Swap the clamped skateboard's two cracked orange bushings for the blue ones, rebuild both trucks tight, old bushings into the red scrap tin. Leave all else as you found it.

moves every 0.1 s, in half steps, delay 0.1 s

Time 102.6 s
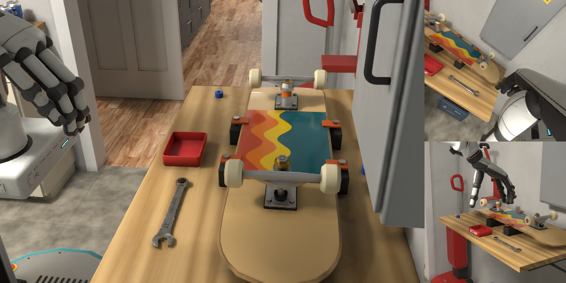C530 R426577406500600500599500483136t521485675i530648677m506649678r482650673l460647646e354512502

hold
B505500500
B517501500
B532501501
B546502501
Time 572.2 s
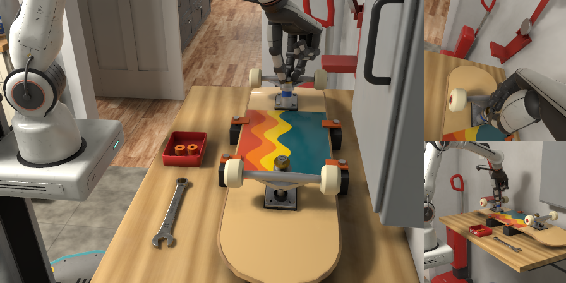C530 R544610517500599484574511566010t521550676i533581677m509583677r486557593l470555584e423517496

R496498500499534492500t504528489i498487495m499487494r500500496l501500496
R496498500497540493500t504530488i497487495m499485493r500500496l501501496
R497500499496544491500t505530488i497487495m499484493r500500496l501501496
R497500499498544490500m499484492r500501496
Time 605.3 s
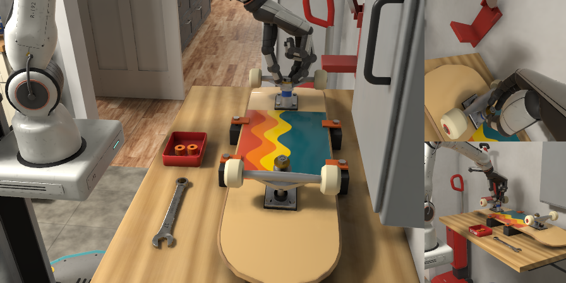C530 R544610517502598480597503525019t521546676i534586677m508587678r486559589l469557578e415515499

R499496498504458509500i500501501r500500503l500500502
R501496497506456508500l501500502
R501496497506452508500r500499502l501500502
R502496499506452508500l500500502
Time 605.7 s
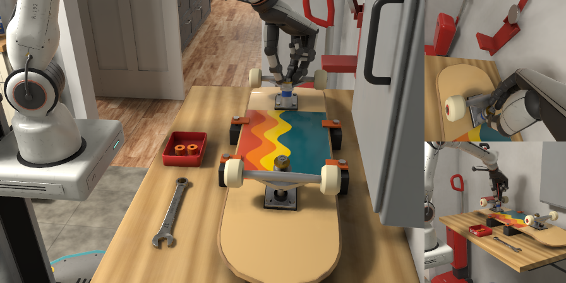C530 R544610517501598482583509554020t521546676i534587678m509588678r486559592l469557581e418516497

R500496500504470505500r500499501l500500502
R498496501503488503500r500499501l500499502
Ri500501500
R497498499l501499501
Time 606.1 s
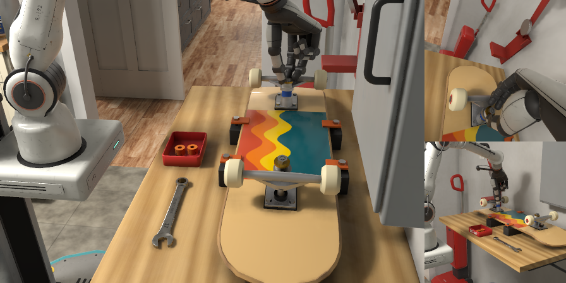C530 R544610517501599483571511569020t521546676i534586678m509588678r486557593l469556583e423517496

Rt500502500i500498500m500498500l501499501
Rt500504500i500495500m500495500
Rt500504500i500495500
Rt500504500i500494500m500495500
Rt500504500i500495500m500499500
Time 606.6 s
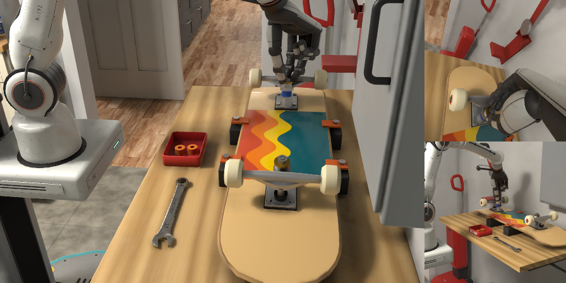C530 R544610517501599484571511569012t521549677i534582678m509584678r486557594l470555584e423517496

Rt500499500i500494500
Rt501505498i499497498m499496498
Rt502518494i498493497m499490496r500501497l501501497
Rt503525491i497490495m499487494r500500496l501501496
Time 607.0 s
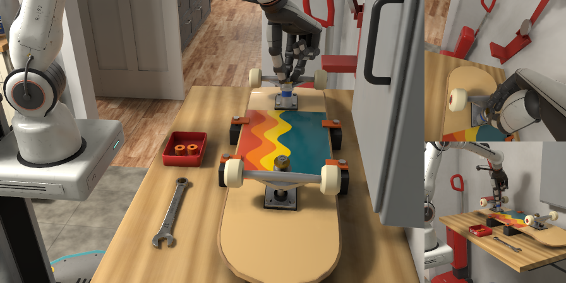C530 R544610518501599484571511569010t521549677i534578679m509583678r486557594l470555584e423517496

R498500496499504498500r500500496
R498500496499508498500r500500496l501501496
R497502497499512498500t502525491i498489496m499485493r500500496
R498502496499518498500t503528489i497487495m499483492r500501496l500501497
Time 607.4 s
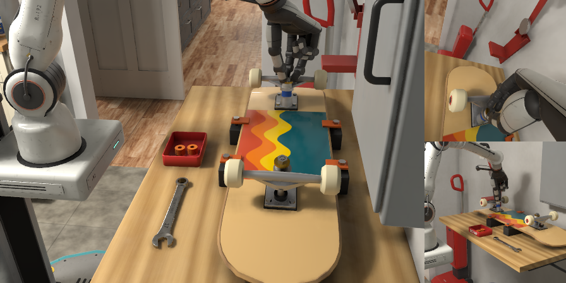C530 R544610517501599484574510566006t521552676i534578677m509583678r486557588l470557579e422517496

R497502497498528494500t503531487i497486494m499482491r500501496l500501497
R497502497497538493500r500501496l500501497
R497502499497542493500t504530488r500501496l500501497
R498504496497544493500i496486494m500481490r500501497l500501497
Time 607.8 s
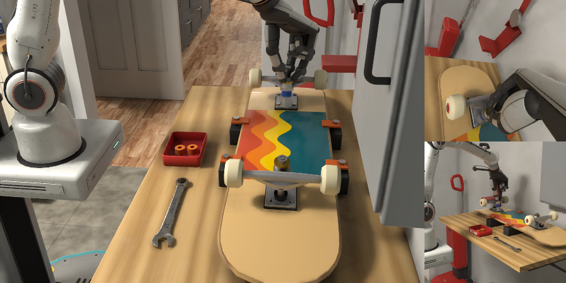C530 R544610518502598483588507548005t519554675i534577677m508583679r486558583l470558575e417515497

R498504496496544491500
R498504496496544491500m499480490r499502498
R498504496497542493500
R498504496497542493500
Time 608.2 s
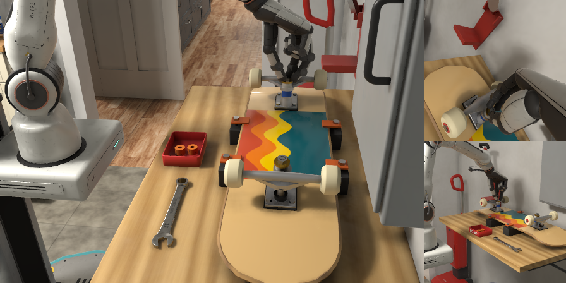C530 R544609518502598481598502521005t519554675i534577677m510584679r486559580l469559572e414515499

R498504494496546491500t507529488r500501499
R498504494495552489500
R498504494495554489500
R499504494496548491500
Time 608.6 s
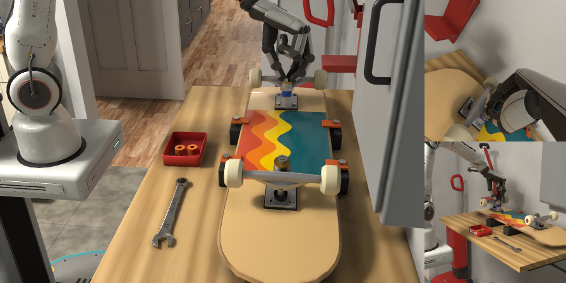C530 R544609518503598480599495488005t519554675i534577677m509584679r486561580l469559572e415515501

R499506494498536494500t507527490m499479489
R499514494497530497500t504522491i497489496m499488494
R499514494497528497500
R499516492498528496500
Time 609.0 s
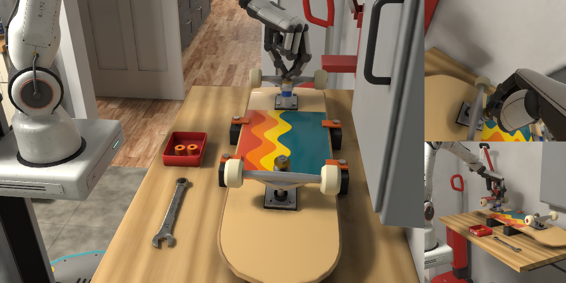C530 R544609518503597478591488460000t521562673i533574676m509577677r486561579l469559572e419516505

R497516493498528496500
R497516493497528497500
R497516493497528497500
R497516493498528496500
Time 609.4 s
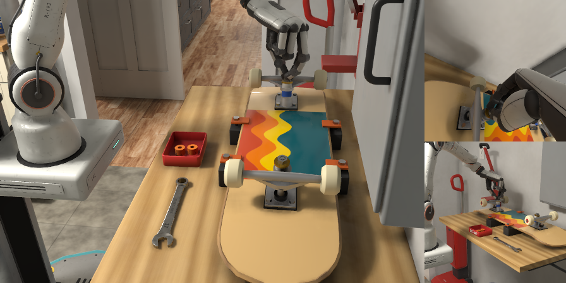C530 R544609519502597477580484443000t521562673i533573676m508577676r486561579l469559572e423518508

R497516493498530496500
R497516493498530496500
R497516493497528497500
R497514493498528496500
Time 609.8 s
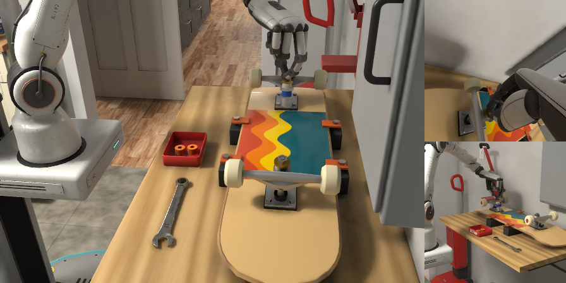C530 R544609519502597476566481427000t521562673i533573676m508577676r486561579l469559572e429521512

R497514493498528496500
R497514493498530496500
R497516493498530496500
R497514493498528496500
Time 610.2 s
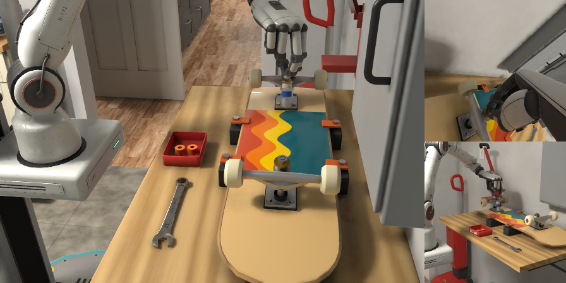C530 R545609519501597475549478416000t520562673i533573676m508577676r486561579l469559572e434525515

R497514493498528496500
R497514493498530496500
R497514493498528496500
R497516493499520498500
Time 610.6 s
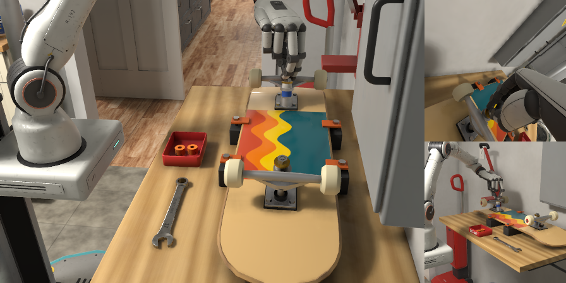C530 R545609519499597474530475408000t520562673i533573676m508577676r486561579l469559572e440530519

hold
hold
R494512492499498503500
R495510493500494504500t504513495i498495497m500492496r500499502l501499502
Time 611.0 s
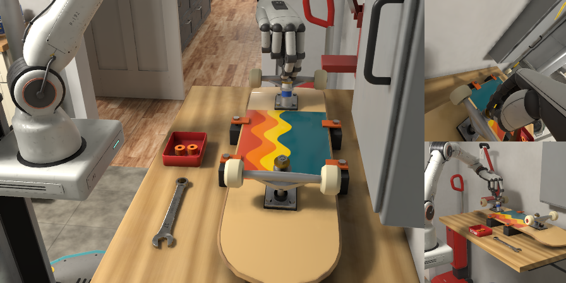C530 R545609519499597474523475406000t520562673i533573676m508577676r486561579l469559572e442532520

R495508493500490504500t503498500i500505500m501502499r500498508l502496504
R494508492501480506500t502486503i501512501m501509501r500498507l501497510
R494506492502454510500t501483504i501513502m501510502r500498510l500498506
R494506492504430514500t501481505i501511502l500499504
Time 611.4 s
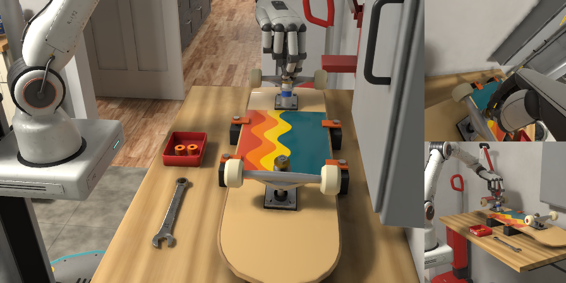C530 R545609518498596474537476410001t521559673i533581677m509583677r486558587l470556580e437527517

R491508495503418518500t500481505i500504501r500499504l500500503
R490512498503418518500t499481505r500500502
R494510496505414517500t499486503i500499500l500500502
R496496495506416515500t500502500l501500502
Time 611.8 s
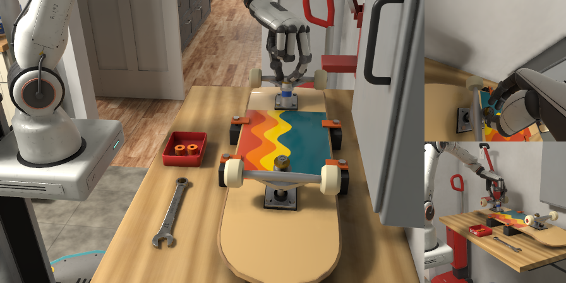C530 R544610518499597475579485440025t522541678i534588678m509587678r486557593l470555583e425520509

R496494495506428513500t500507498
R497496497507440510500t500508498
R497496497506448508500
R498496496504464505500
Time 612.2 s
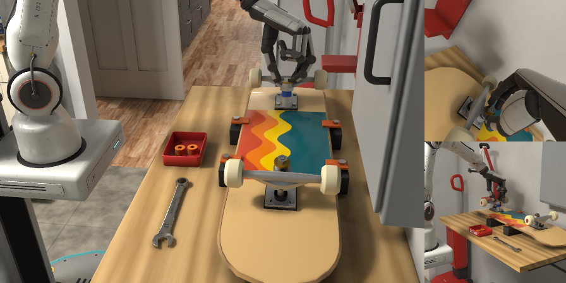C530 R544610518501597478599497490022t522544677i534587678m509587678r486557594l470555585e416515501

hold
hold
hold
Rt500503500i500496500m500496500
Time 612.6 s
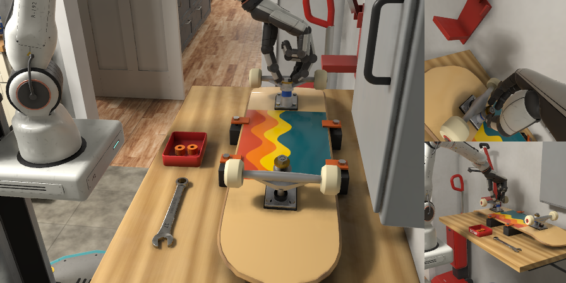C530 R544610518502598479600499506021t522545676i534587678m509587678r486557594l470555585e414515500

Rt500504500i500495500m500495500
Rt500504500i500495500m500494500
Rt499504500i500495500m500494500
Rt500501500i500498500m500499500
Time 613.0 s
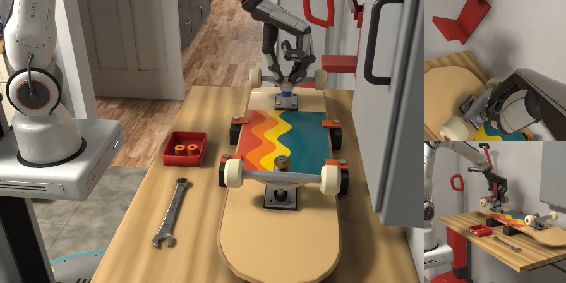C530 R544610518502598480600499506012t522549677i534583679m509582679r486557594l470555585e414515500

R497498499t501513496i498493497m500493496r500500498l500500498
Rt503526490i497488495m499487493r500500496l500500496
Rt503532487i497484494m499483491r500500496l501500496
R497498499i497485494m499483491r500500496l501501496
R499500498501504497500i497485494m499481490r500500496l501501496
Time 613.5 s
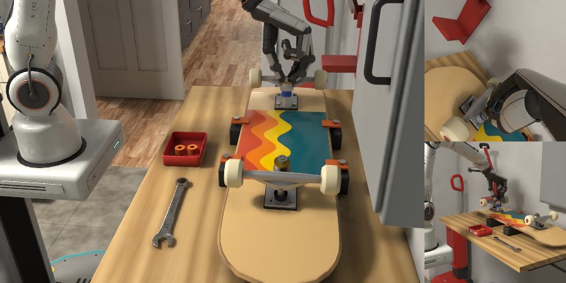C530 R544610518502598479600499506007t522552676i534580677m509582679r486557590l470555581e414515500

R499502498501508497500r500500496
R497502497499514498500t503531487r499501496l500501497
R498504496499518498500r499501496l500501497
R498504496498524496500
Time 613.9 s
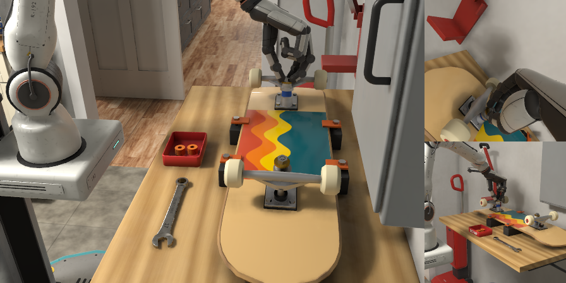C530 R544610518503598479600497500006t521553676i534579677m509582679r486557585l470557577e414515500

R498504496498528496500t505530488i496487495r500501497l500501497
R498504496498530496500
R498504494498530494500
R498504494498530494500t508530488m499479489r500502499l500501499
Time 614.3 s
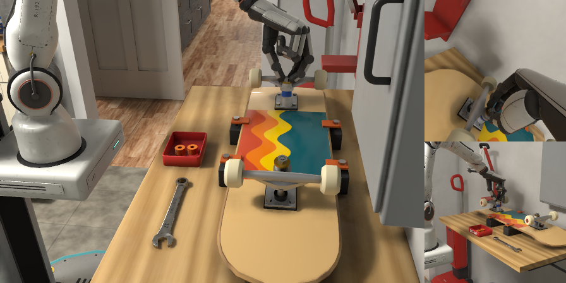C530 R544610518503598478598493481006t518553675i534578677m509583679r486558581l469558573e416515502

R498504494498530496500
R499504492500530496500t511530488r499502499
R497504493498530496500
R497504493498532496500
